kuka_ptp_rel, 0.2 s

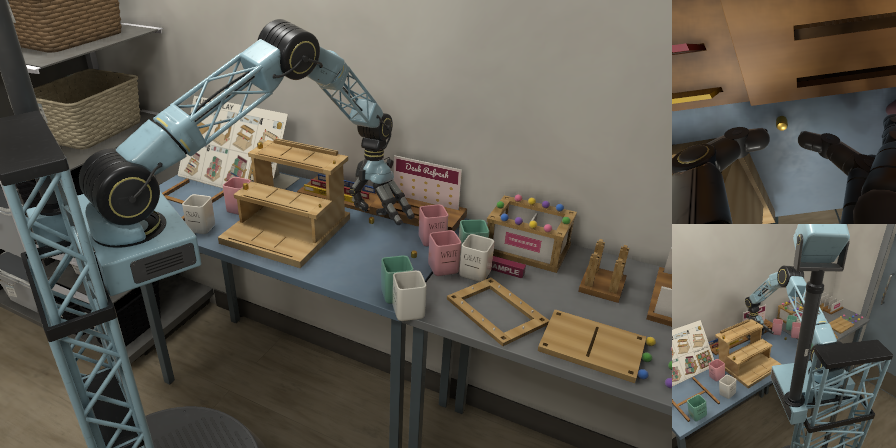R joints -5 61 11 77 -18 51 96, 810 133 40, -11 -11 -99, 31 -95 7, 34, tips 0 -30 158, 30 124 157, 0 27 160, -30 122 159. Torso joints 598. Base. Camera -137 -1249 1020, 43 74 -52, 85 -52 -3

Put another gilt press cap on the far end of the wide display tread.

PTP_REL {A1 -0.30, A2 0.69, A3 -0.43, A4 0.26, A5 -0.15, A6 -1.10, A7 0.30}
GRIP(29.1)
SET_thumb({thumb_x 0.0, thumb_y 3.8, thumb_z -0.6})
SET_middle({middle_x 0.0, middle_y -2.4, middle_z -0.4})
SET_ring({ring_x 0.0, ring_y -1.0, ring_z 1.0})
